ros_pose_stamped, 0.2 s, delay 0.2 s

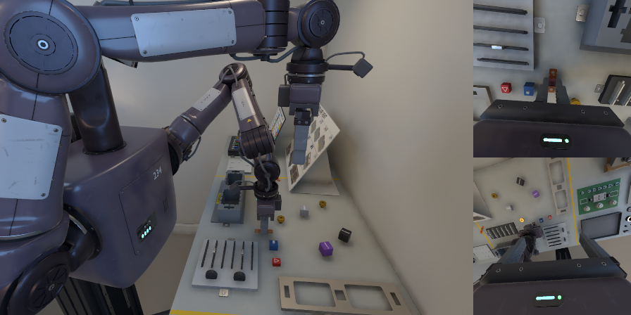R 437 80 355, 0 0 -100, 0 -100 0, 110. L 364 193 30, 0 0 -100, -15 99 0, 14. Base. Camera 421 -371 536, -21 88 -43, 97 23 -2
right_pose: {position: {x: 0.4373, y: 0.0795, z: 0.3548}, orientation: {x: 1.000, y: 0.000, z: -0.001, w: 0.001}}
right_gripper: {position: 0.1100}
left_pose: {position: {x: 0.3644, y: 0.1929, z: 0.0302}, orientation: {x: 0.074, y: -0.997, z: 0.001, w: 0.000}}
left_gripper: {position: 0.0137}
base: {forward: 0.0000, left: 0.0000, turn_left: 0.000}

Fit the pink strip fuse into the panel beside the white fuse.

right_pose: {position: {x: 0.4366, y: 0.0792, z: 0.3551}, orientation: {x: 1.000, y: 0.000, z: -0.001, w: 0.002}}
left_pose: {position: {x: 0.3572, y: 0.2250, z: 0.1007}, orientation: {x: 0.116, y: -0.993, z: 0.002, w: -0.001}}
left_gripper: {position: 0.0004}
base: {forward: 0.0001, left: -0.0001, turn_left: 0.000}
